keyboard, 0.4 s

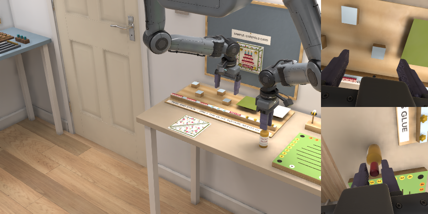R 380 859 1379, 0 100 0, 64 0 77, 27. L 277 874 1736, -3 100 6, 77 6 -64, 94. Base. Camera 963, -2 48 87, 100 4 0

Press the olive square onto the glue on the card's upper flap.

R> z18 L> d2 f1 w3 q1 j2
